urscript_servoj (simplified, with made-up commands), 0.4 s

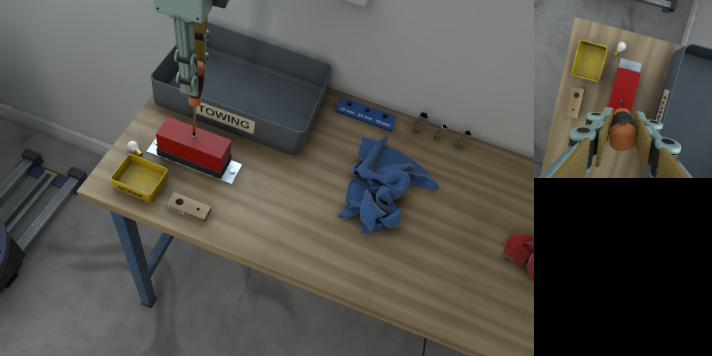R joints -26 39 89 0 52 19, 786 374 255, 0 0 -100, -14 99 0, 31. Torso joints 167. Camera 1084 -180 825, -12 57 -81, 92 37 12
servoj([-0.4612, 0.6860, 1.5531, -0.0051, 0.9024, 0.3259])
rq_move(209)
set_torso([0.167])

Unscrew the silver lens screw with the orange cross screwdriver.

servoj([-0.4617, 0.6839, 1.5628, -0.0037, 0.8916, -0.3418])
rq_move(223)
